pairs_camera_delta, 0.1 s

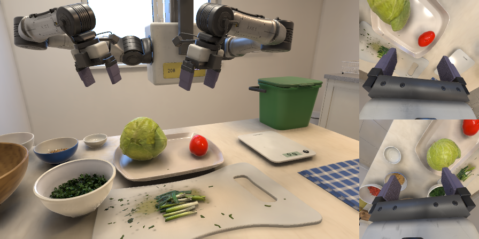R -235 -121 683, 23 85 47, 91 -2 -41, 94. L 53 -104 650, -21 88 43, 73 -16 66, 94. Camera 1214, -2 -95 -31

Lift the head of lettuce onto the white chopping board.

R: position x=+4 y=+18 z=+1 rotation rx=+3.7 ry=+9.6 rz=+0.9 | L: position x=-15 y=+15 z=-1 rotation rx=+1.9 ry=-6.7 rz=+1.0
